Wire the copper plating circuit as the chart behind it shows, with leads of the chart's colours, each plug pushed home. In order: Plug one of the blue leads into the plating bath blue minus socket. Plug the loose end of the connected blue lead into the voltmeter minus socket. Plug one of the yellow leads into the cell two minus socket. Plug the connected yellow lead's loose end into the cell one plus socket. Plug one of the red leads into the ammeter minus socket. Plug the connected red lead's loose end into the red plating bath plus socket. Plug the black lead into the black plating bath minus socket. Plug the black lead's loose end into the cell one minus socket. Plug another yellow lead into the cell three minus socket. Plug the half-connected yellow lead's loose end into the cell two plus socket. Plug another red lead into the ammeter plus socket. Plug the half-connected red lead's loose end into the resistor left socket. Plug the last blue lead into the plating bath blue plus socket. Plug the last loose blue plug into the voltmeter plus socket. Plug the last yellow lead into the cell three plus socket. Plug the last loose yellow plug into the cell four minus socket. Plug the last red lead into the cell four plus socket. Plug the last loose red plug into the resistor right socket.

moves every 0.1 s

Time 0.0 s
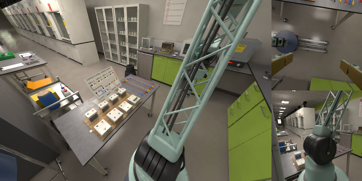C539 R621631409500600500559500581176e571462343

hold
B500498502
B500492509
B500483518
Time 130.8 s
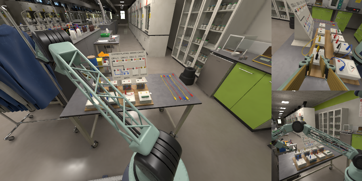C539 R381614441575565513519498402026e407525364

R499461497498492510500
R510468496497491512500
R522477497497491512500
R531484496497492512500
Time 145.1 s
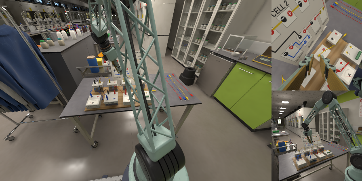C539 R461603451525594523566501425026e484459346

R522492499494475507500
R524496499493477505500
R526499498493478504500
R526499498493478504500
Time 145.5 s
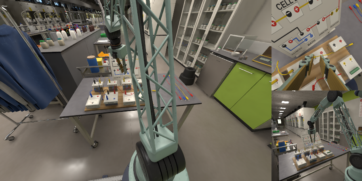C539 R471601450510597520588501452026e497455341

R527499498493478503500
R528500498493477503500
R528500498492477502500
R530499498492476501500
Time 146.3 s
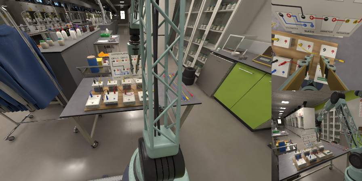C539 R498600448498600498597502526026e512456348

R535500497491471495500
R534500498492473494500
R527501498493478494500
R519500499495485495500
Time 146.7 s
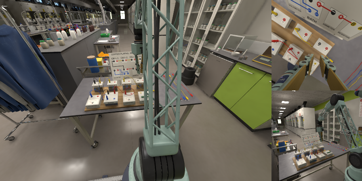C539 R511600447506599489582502558026e515459354

R509500499497492497500
hold
hold
hold
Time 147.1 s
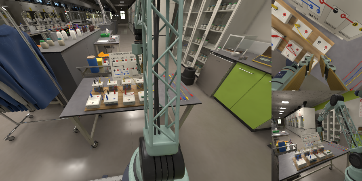C539 R512600447508599487579502561026e515459355

hold
R507500500499497498500
R516500499498493497500
R530500498496487496500
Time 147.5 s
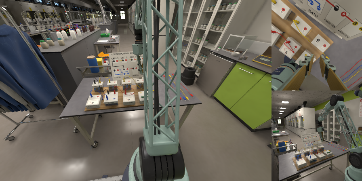C539 R517600447512598486574501567026e515460356

R543500496494482494500
R551504496493477491500
R553511496493474488500
R544524497494472486500
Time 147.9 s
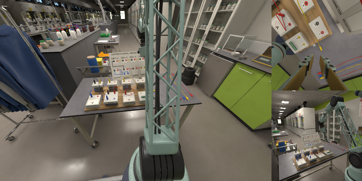C539 R538604446528594484547501588026e518461359

R533537498495472485500
R520549499497473485500
R511556500499475486500
R506556499500479489500
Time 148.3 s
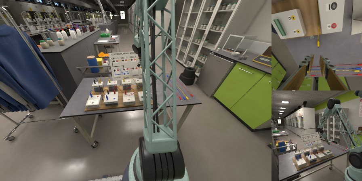C539 R546622445548587492516500599026e514466367

R503551500500485493500
R501541499501492496500
R499532499501496499500
R500521499
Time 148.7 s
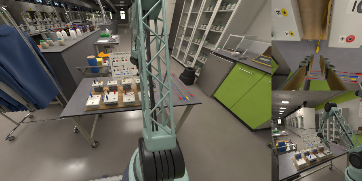C539 R547641445555583500501500600026e509474377

R501513500
R500506500
hold
hold
hold
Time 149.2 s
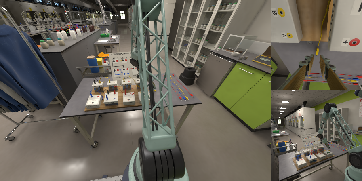C539 R547643445555584500501499600026e509475379

R500503500
R500507500
R500513500
R500516499
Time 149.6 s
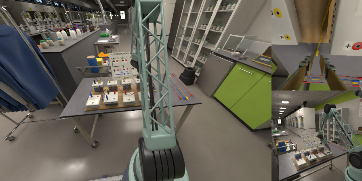C539 R547647445554584500501499600026e509477381

R500516499
R500513499
R500509500
R500506500
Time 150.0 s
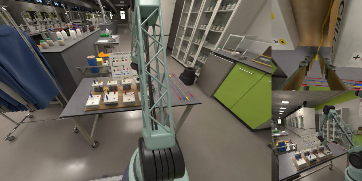C539 R547652445555584500501499600026e509480384

hold
hold
hold
R500500500500500500474
hold
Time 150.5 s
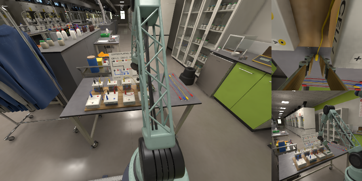C539 R547653445554584500501499600026e509480385

hold
hold
hold
hold
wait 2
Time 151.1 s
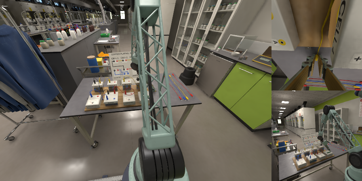C539 R547653445554584500501499600013e509480385

R499496500
R498490499
R495480499
R491472499500501502500
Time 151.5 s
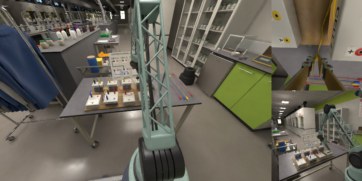C539 R545647445554584501501499600013e508478382

R484463497499502505500
R478458495499504508500
R469454493500506513500
R463451491500507518500
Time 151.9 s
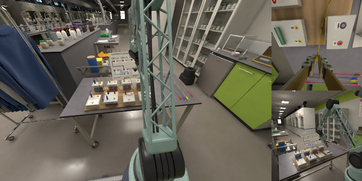C539 R534628442542591498507499600013e509467367

R459449490501508521500
R457450490501509523500
R455452489502509523500
R453455490503508523500
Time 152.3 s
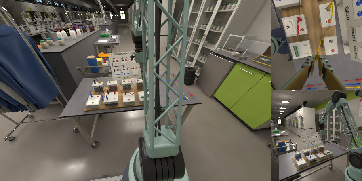C539 R516607437514599499519498598013e514455346

R448463489503508523500
R444473489504508523500
R439485489505508523500
R436493488506508523500
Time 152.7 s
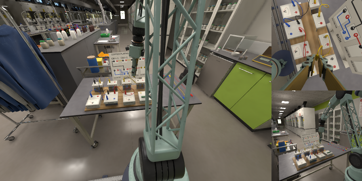C539 R492597432485599506531499595013e516449331

R436498488506507523500
R438499489507507522500
R447501494507506520500
R456504501506505518500
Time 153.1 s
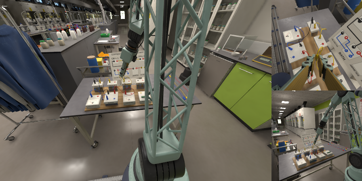C539 R467598429461590518540499592013e515446323

R463506507506505517500
R470509514506505515500
R477511520506505513500
R480513524506505512500
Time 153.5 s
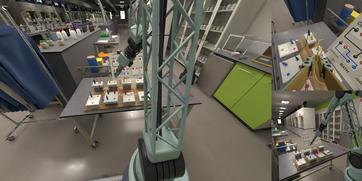C539 R455602435447580528546500589013e514448329

R482517526506505512500
R485522528506505511500
R489526527506504509500
R493526519505503507500
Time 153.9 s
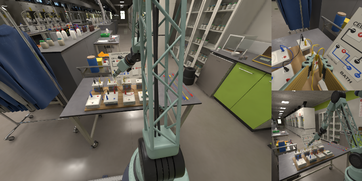C539 R449611445438570536551501586013e512455345

R497524510
R499518504
R500511500
R500505499
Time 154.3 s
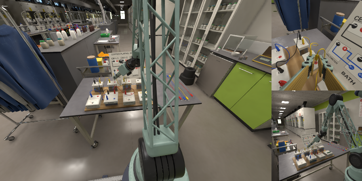C539 R448617447437567538552500585013e511459354

hold
R500501500500500500500
R500500500
hold
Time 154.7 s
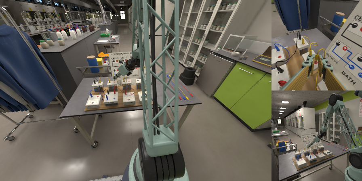C539 R448617447437567538552500585013e511459354

hold
R500502500
R500505500501500500500
R500507500
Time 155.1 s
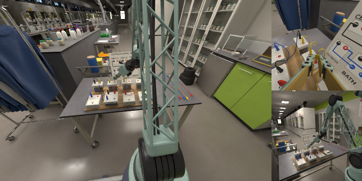C539 R448618447437567539552500585013e510460355

R500508500
R500508500501500500500
R500509501
R500509500
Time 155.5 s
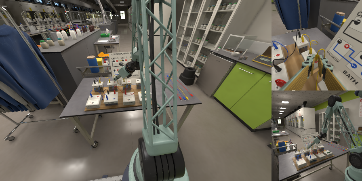C539 R448622447437567540552499585013e510462358

R500509500
R500510500
R500510500
R500509500
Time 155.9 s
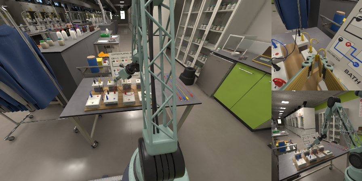C539 R448625447436566540552499585013e510463362

R500507500
hold
hold
R500504500
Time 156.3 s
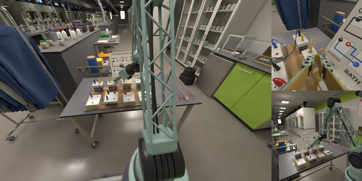C539 R448625447436565540552499585012e510464362

R500502500499501498513
hold
R500502500499500499500
hold
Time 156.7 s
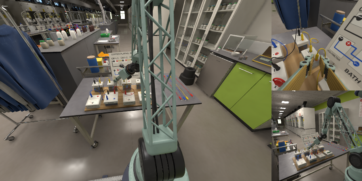C539 R448626447437566540552499585023e510464362

hold
R499499500
R500499500
R502497498
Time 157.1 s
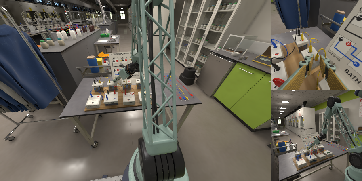C539 R448625447437567540552499585026e510463361

R506494496
R510486494499501499500
R513479492498502497500
R514472491496503494500
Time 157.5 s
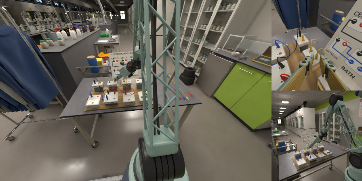C539 R453619444439569540554499584026e512459354

R513468493495504492500
R514469494494504492500
R515476495494504492500
R517483497494504492500
